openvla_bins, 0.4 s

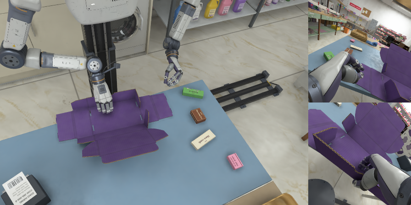R -231 13 1216, -9 56 83, 40 78 -48, 41, tips 16 19 124, 19 78 125, 4 73 125, -12 70 121, -27 73 109. L 68 -104 1246, -54 84 -9, -80 -47 37, 1, tips 13 -37 124, 22 -53 126, 4 -54 125, -13 -56 122, -28 -57 109. Base. Camera 1856, 9 -57 -81

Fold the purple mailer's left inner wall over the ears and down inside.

128 128 128 128 128 128 105 128 128 128 128 128 128 128 128 128 128 128 128 128 128 128 132 177 92 159 182 104 47 128 131 128 127 124 127 128 123 128 128 124 128 128 124 128 128 128 128
